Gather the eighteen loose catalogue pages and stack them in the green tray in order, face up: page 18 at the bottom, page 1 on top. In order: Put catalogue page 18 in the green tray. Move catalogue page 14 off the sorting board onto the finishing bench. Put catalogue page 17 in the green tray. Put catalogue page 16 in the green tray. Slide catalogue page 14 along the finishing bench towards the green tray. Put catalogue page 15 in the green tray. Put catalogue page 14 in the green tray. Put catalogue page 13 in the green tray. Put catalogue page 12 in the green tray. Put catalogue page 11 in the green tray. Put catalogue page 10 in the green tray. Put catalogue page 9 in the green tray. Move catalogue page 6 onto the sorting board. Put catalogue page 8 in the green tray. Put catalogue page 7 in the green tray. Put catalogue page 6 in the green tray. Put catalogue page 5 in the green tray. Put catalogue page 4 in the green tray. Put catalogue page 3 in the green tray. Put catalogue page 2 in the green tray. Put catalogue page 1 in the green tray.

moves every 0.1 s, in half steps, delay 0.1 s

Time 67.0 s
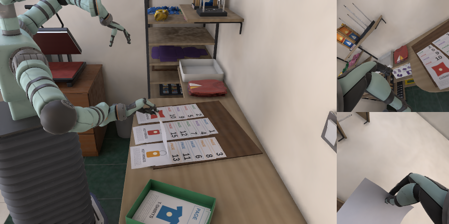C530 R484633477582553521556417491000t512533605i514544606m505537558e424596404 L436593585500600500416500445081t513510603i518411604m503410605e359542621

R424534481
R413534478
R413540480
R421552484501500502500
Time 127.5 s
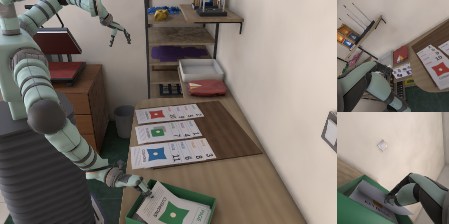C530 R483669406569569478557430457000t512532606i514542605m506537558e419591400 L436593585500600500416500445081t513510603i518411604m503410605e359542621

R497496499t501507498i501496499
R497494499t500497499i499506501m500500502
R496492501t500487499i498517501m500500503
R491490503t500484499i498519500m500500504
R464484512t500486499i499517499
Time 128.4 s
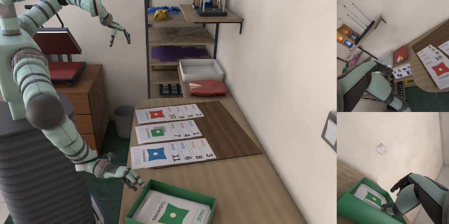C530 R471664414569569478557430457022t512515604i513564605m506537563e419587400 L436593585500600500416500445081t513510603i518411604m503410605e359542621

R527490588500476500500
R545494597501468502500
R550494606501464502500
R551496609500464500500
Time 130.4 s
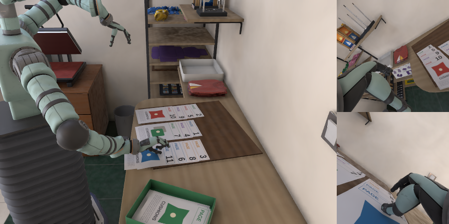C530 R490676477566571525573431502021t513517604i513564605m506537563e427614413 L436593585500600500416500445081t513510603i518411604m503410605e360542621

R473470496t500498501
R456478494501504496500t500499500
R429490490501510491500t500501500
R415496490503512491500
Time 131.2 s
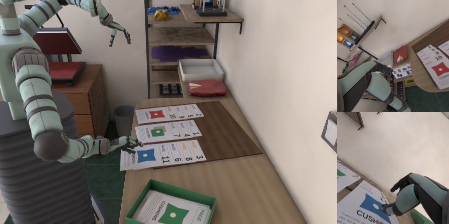C530 R462672473575563518565425492023t513515605i513564605m506537563e413618407 L436593585500600500416500445081t513510603i518411604m503410605e360542621

R417502490503512491500
R429522490e444532502
R448544490e465528509
R478552497499500498500e485530518
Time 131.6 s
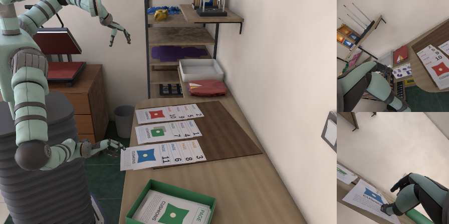C530 R446676470579559514561422487023t513515605i513564605m506537563e399626406 L436593585500600500416500445081t513510603i518411604m503410605e360542621

R505550503
R534530508
R550506511
R532498508
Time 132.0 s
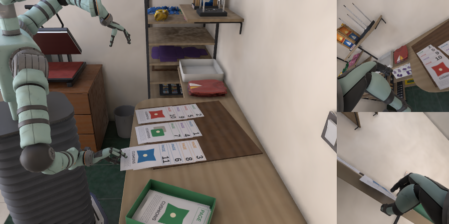C530 R450685471580558514560421487023t513515605i513564605m506537563e399632410 L436593585500600500416500445081t513510603i518411604m503410605e360542621

R509496503
hold
hold
hold
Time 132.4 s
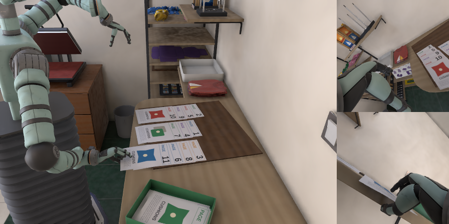C530 R453685471580559514560421487023t513515605i513564605m506537563e402632411 L436593585500600500416500445081t513510603i518411604m503410605e360542621

hold
R498498501
hold
R496498501
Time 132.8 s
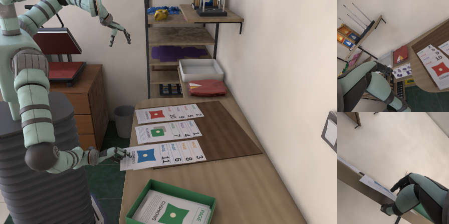C530 R453685471580559514560421487023t513515605i513564605m506537563e402632411 L436593585500600500416500445081t513510603i518411604m503410605e360542621

hold
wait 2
R501492502500502500500t500506500i500494500
R501486504500504500500
R499478503i500494500
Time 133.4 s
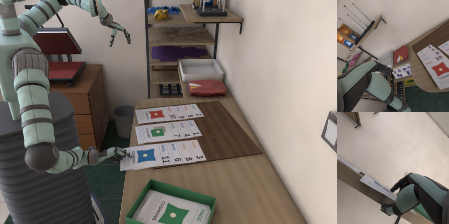C530 R453685472580559513560421486021t513516605i513563605m506537563e402632411 L436593585500600500416500445081t513510603i518411604m503410605e360542621

R496472501t500506500i500494500
R496470499i500494500
R496472499t500505500i500494500
R494476500t500506500i501494500
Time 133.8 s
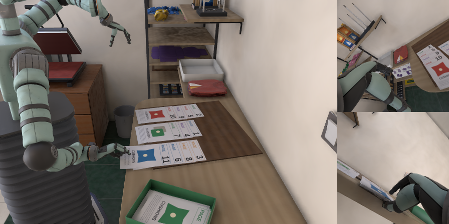C530 R453680472580559512560421486010t513523605i513555606m506537563e401630409 L436593585500600500416500445081t513510603i518411604m503410605e360542621

R496480499t500506500i501494500
R496484501t500506500i501494500
R496488501t500506500i501494500
R496488499t500506499i501494499
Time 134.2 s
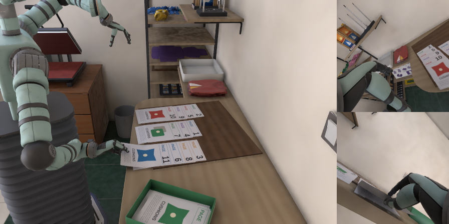C530 R452676472580559512560421486000t513530605i514548606m506537563e401629408 L436593585500600500416500445081t513510603i518411604m503410605e360542621

R496488499t500506500i501494499
R497488499t500506499i501494498
R498484501t500507499
R503468501501502496500i500496499
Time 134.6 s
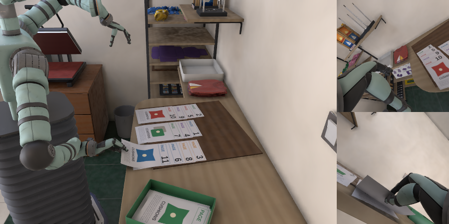C530 R452674472580559512560421486000t513534606i514545606m506537563e401628407 L436593585500600500416500445081t513510603i518411604m503410605e360542621

R511450503501502491500t500507498i500494498m500500498e510484492
R523428505502500487500m500500497e522474491
R534414506501500485500
R542412507503500484500m500500498
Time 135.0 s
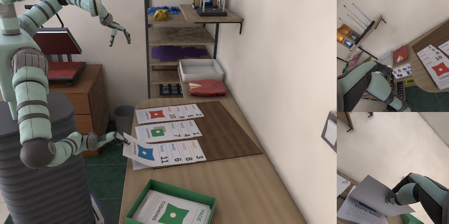C530 R455663472583554512556418485000t512534606i514545606m506537561e403624405 L436593585500600500416500445081t513510603i518411604m503410605e360542621

R551416508503500484500m500500498
R561420507502500487500
R569424505501500489500
R573430493501500491500
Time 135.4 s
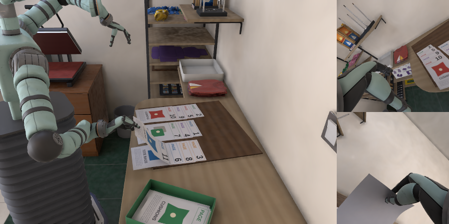C530 R468645474588545513547413483000t512534605i514545606m506537559e411616404 L436593585500600500416500445081t513510603i518411604m503410605e360542621

R577434477500500494500
R569436448501504496500
R556436420499508498500e527368491
R542442404499516498500e519362500
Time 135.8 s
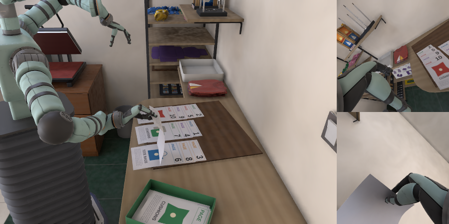C530 R485631468590541513543411482000t512534605i514545606m506537558e421598403 L436593585500600500416500445081t513510603i518411604m503410605e360542621

R536452393499522498500
R533464390500526500500
R534472387500528500500
R534484387501530502500
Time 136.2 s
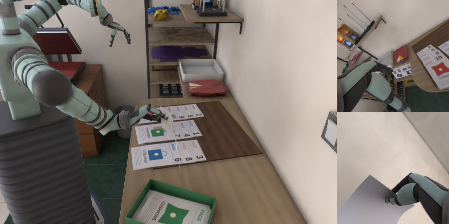C530 R494620445591541501540411477000t512534605i514545606m506537558e425570405 L436593585500600500416500445081t513510603i518411604m503410605e360542621

R533492390502532506500
R529496396501534510500
R526498401503532514500
R529500402502524512500
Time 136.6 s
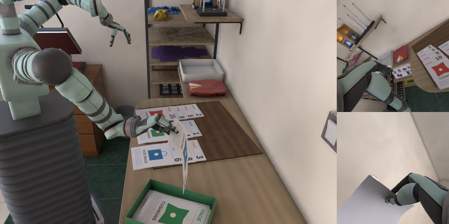C530 R503619421588544481537413468000t512534605i514545606m506537558e425559409 L436593585500600500416500445081t513510603i518411604m503410605e360542621

R531504403501516508500
R528512413
R523518431
R512512460500502500500
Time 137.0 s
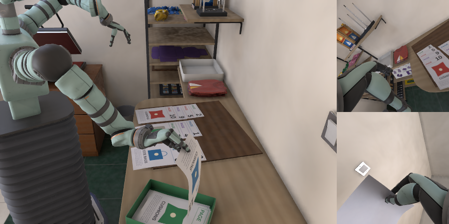C530 R510620400582550472538416462000t512534605i514545606m506537558e425558409 L436593585500600500416500445081t513510603i518411604m503410605e359542621

R499504485
hold
hold
hold
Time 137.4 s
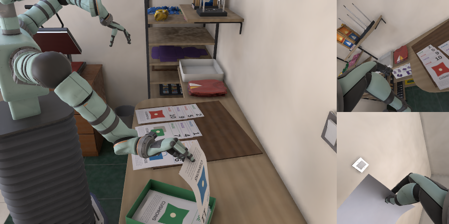C530 R512622395582550471538416462000t512534605i514545606m506537558e425561408 L436593585500600500416500445081t513510603i518411604m503410605e359542621

hold
hold
hold
hold
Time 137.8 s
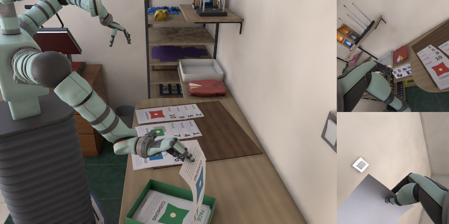C530 R512622395582550471538416462000t512534605i514545606m506537558e425562408 L436593585500600500416500445081t513510603i518411604m503410605e359542621

hold
R496504501
R489546499
R477586501
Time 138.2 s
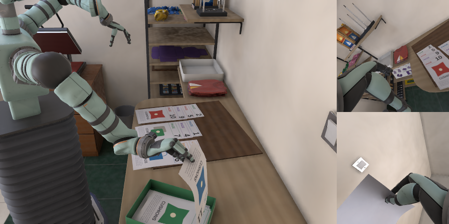C530 R512623395582550471538416462000t512534605i514545606m506537558e425562407 L436593585500600500416500445081t513510603i518411604m503410605e359542621

R452576514500502500500
R425548529
R415538535
R419542535501502502500
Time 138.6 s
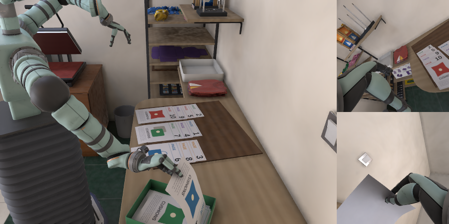C530 R502639398581550470538416461000t512534605i514545606m506537558e422575402 L436593584500600500416500445081t513510603i518411604m503410605e359542621

R430556530503502508500
R444568523504500511500
R465580514508500518500
R482584508511502526500
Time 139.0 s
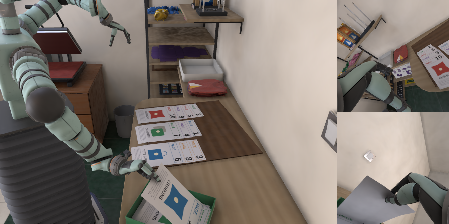C530 R487652404578555470541418460000t512534605i514545606m506537558e419584400 L436593585500600500416500445081t513510603i518411604m503410605e360542621

R493568504510502524500
R496546501508500516500
R496522501503498509500
hold
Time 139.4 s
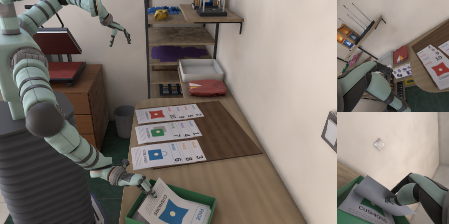C530 R485669405568568474553429454000t512534605i514546606m506537558e417593400 L436593585500600500416500445081t513510603i518411604m503410605e360542621

hold
hold
hold
hold
hold
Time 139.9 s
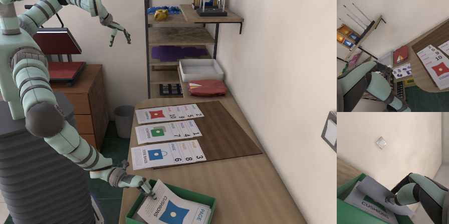C530 R485670405567570474555430454000t512534605i514546606m506537558e417593400 L436593585500600500416500445081t513510603i518411604m503410605e360542621

R498494501
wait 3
Rt501504499i501495499
R498494501t500495500i500504500m500500502
R496492501t500484500i499514500m499500504
R491490503t500481499i499518499
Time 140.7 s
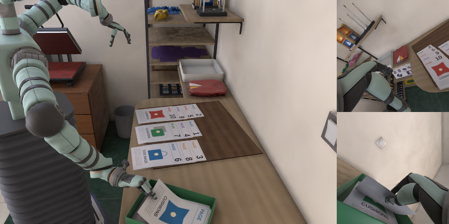C530 R485669405567570474555430454000t513534605i514546606m506537559e417592400 L436593585500600500416500445081t513510603i518411604m503410605e360542621

R465484514
R437478527m500500501
R440476547
R459478568
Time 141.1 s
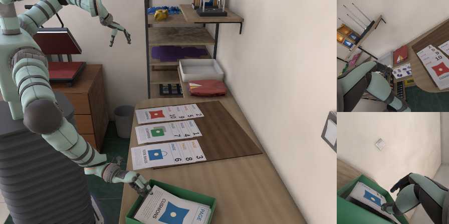C530 R478666409567570474555430454021t512516605i513563605m505537562e417589399 L436593585500600500416500445081t513510603i518411604m503410605e360542621

R485484583499496498500
R506492593500488500500
R514494605500484500500
R518494616502482499500
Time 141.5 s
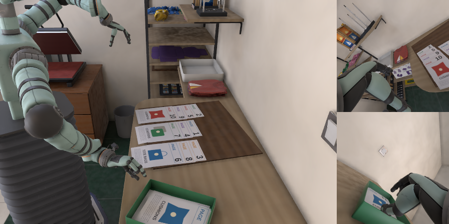C530 R474663429568570478557430457023t512515604i513564605m505536562e417598401 L436593585500600500416500445081t513510603i518411604m503410605e360542621

R517494621502482499500
R517494621500482500500
R517494621500480500500
R516496619502480499500
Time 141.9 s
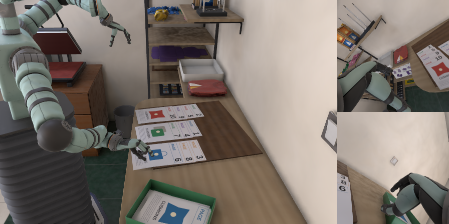C530 R478663452570570485562430464023t512515604i513564605m505536562e419610406 L436593585500600500416500445081t513510603i518411604m503410605e360542621

R517496621502482499500
R517498621500482500500e532556565
R517498621500480500500
R517498621500480500500
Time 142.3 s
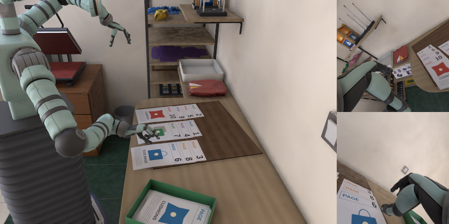C530 R482663479571570495566430472023t512515604i513564605m505536562e424625419 L436593585500600500416500445081t513510603i518411604m503410605e360542621

R517500621500480500500
R516504619501480502500
R516506619503482501500
R516508619503482501500
